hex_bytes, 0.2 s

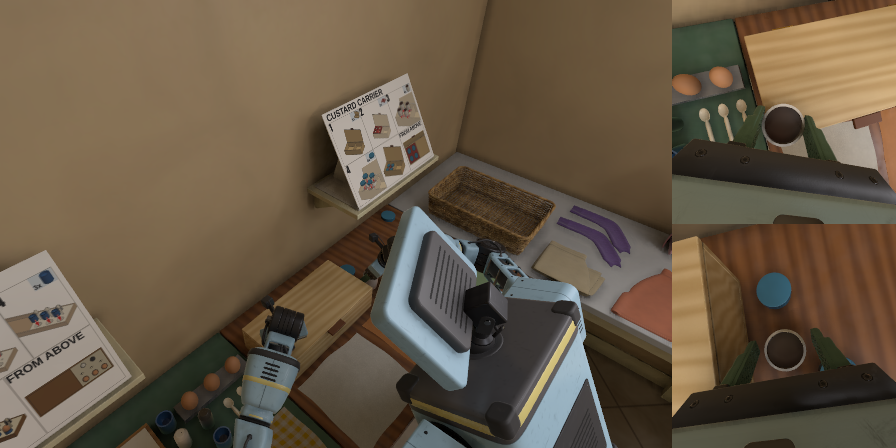R 118 1085 1006, -38 87 31, 62 -1 78, 72. L -145 985 668, -16 90 40, 93 0 37, 52. Base. Camera 1141, 0 65 76, 100 0 0

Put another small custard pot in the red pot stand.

80080080080080080058168D7EE7687CB80988C939800800800
